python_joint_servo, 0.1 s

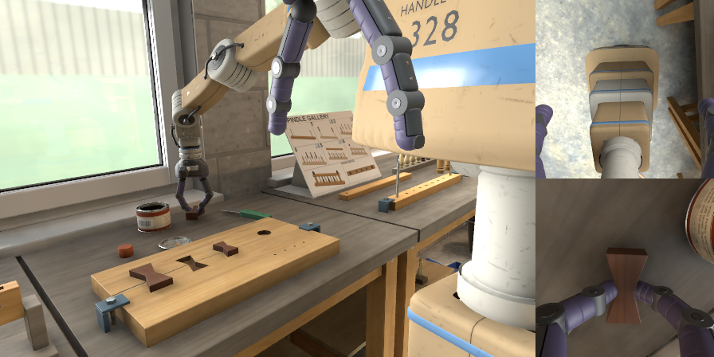R joints 46 75 -112 25 -36 47 107, 128 -777 32, 0 0 -100, 78 -63 0, 9, tips 0 -13 145, 0 13 146. L joints 121 -13 -90 90 -82 29 -74, 283 -27 315, 0 0 -100, 0 -100 0, 126, tips 0 75 146, 0 -74 147. Torso joints 533. Base. Camera 480 197 338, -51 -83 -22, -85 53 -4
right.servo_j([0.796, 1.306, -1.951, 0.437, -0.626, 0.823, 1.865])
right.gripper.move(0.009)
right.move_thumb(0.000, -0.013, 0.145)
right.move_index(0.000, 0.013, 0.146)
left.servo_j([2.103, -0.233, -1.573, 1.575, -1.435, 0.501, -1.300])
left.gripper.move(0.126)
left.move_thumb(0.000, 0.075, 0.146)
left.move_index(0.000, -0.074, 0.147)
torso.move(0.533)
base.move(0.000, 0.000, 0.000)

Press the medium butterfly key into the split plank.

right.servo_j([1.009, 1.467, -1.873, 0.724, -0.857, 0.567, 1.688])
right.gripper.move(0.000)
right.move_thumb(0.000, 0.006, 0.135)
right.move_index(0.000, -0.016, 0.130)
left.servo_j([2.103, -0.231, -1.572, 1.578, -1.435, 0.501, -1.298])
